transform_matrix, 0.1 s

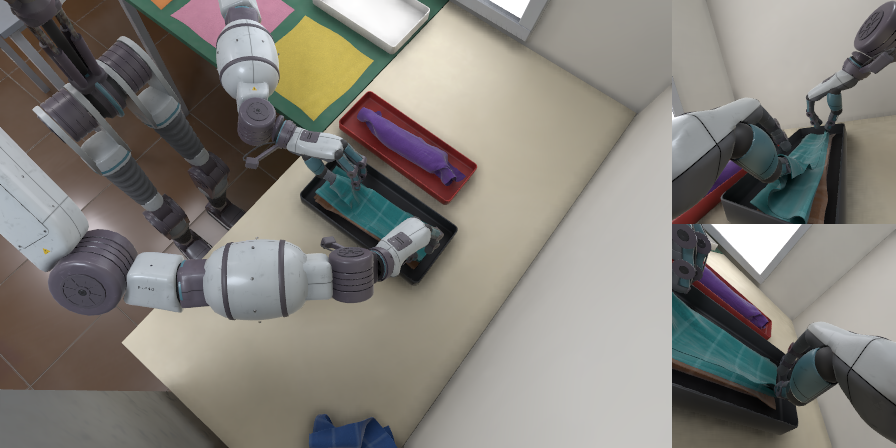R 737 184 59, 27 28 -92, 14 93 32, 13, tips 21 41 154, 30 74 155, 6 75 154. L 520 211 67, 69 4 -73, -62 -49 -61, 12, tips 21 -42 153, 30 -75 155, 6 -74 154. Base. Camera 784 -165 1047, -22 27 -94, 78 63 0
right matrix: -0.951 0.143 0.275 0.737 0.221 0.935 0.277 0.184 -0.217 0.324 -0.921 0.059; gripper: 0.013; thumb: 0.021 0.041 0.154; index: 0.030 0.074 0.155; middle: 0.006 0.075 0.154
left matrix: 0.379 -0.621 0.686 0.520 -0.871 -0.490 0.038 0.211 0.313 -0.612 -0.726 0.067; gripper: 0.012; thumb: 0.021 -0.042 0.153; index: 0.030 -0.075 0.155; middle: 0.006 -0.074 0.154
base: 0.000 0.000 0.000

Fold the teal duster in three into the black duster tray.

right matrix: -0.951 0.143 0.274 0.738 0.221 0.935 0.278 0.182 -0.216 0.325 -0.921 0.064; gripper: 0.018; thumb: 0.021 0.038 0.154; index: 0.030 0.078 0.155; middle: 0.006 0.078 0.154
left matrix: 0.379 -0.621 0.686 0.519 -0.871 -0.489 0.038 0.202 0.312 -0.612 -0.726 0.067; gripper: 0.018; thumb: 0.021 -0.038 0.153; index: 0.030 -0.078 0.155; middle: 0.006 -0.078 0.154
